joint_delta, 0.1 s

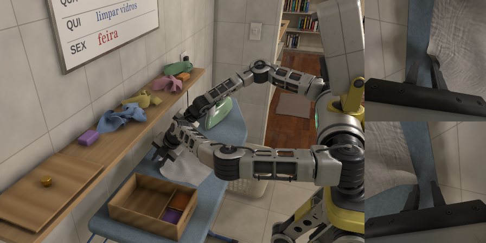R joints 99 21 -125 68 -101 37 -28, 671 -143 912, 60 8 -80, 80 -4 60, 26. L joints 84 12 -94 57 -113 59 135, 664 60 912, 51 -7 -86, -85 12 -51, 26. Torso joints 407. Base. Camera 236 941 1653, 30 -81 -50, -94 -33 -2

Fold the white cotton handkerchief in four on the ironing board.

R521514502530497511510500 L516524497541490518521500
